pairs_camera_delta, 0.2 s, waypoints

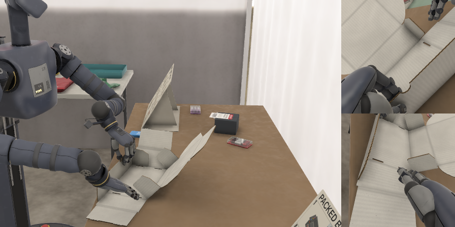R -200 301 1238, -12 94 31, 63 -17 76, 30, tips 55 103 75, 27 144 97, 4 154 102, -18 145 98, -39 121 88. L -185 188 1518, 3 95 31, -88 -13 46, 0, tips 15 -40 123, 21 -54 124, 5 -50 125, -13 -48 121, -28 -51 109. Base. Camera 1516, 1 -94 -33

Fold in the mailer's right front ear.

R: position x=-63 y=+1 z=-13 rotation rx=+3.9 ry=+1.1 rz=+9.1 grip=-1 thumb thumb_x=+0 thumb_y=+0 thumb_z=+0 index index_x=+0 index_y=+0 index_z=+0 middle middle_x=+0 middle_y=-1 middle_z=+0 ring ring_x=+0 ring_y=+2 ring_z=-2 little little_x=-1 little_y=+2 little_z=-3 | L: position x=+1 y=+5 z=+2 rotation rx=+0.3 ry=-0.2 rz=+0.0 thumb thumb_x=+1 thumb_y=-20 thumb_z=-8 index index_x=+0 index_y=+8 index_z=-3 middle middle_x=+0 middle_y=+11 middle_z=-6 ring ring_x=+0 ring_y=+2 ring_z=-1 little little_x=+0 little_y=+0 little_z=+0
